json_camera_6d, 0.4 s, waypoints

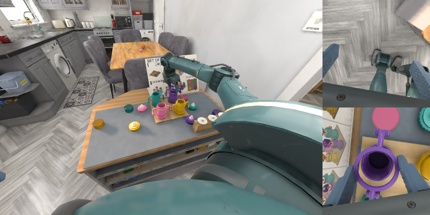R 84 -130 735, 24 59 77, 61 52 -60, 62. L -460 204 243, 0 76 65, 71 -46 53, 110. Base. Head -38 41. Camera 513, 0 -75 -66
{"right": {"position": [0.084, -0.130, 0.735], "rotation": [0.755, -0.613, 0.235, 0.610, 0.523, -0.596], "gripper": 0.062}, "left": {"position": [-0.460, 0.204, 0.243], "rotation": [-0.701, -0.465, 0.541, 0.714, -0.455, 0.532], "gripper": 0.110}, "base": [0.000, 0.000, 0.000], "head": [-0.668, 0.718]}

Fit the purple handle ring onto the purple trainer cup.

{"right": {"position": [0.084, -0.117, 0.746], "rotation": [0.755, -0.613, 0.235, 0.610, 0.523, -0.596], "gripper": 0.050}, "left": {"position": [-0.460, 0.204, 0.243], "rotation": [-0.701, -0.465, 0.541, 0.714, -0.456, 0.532], "gripper": 0.110}, "base": [0.000, 0.000, 0.000], "head": [-0.666, 0.718]}
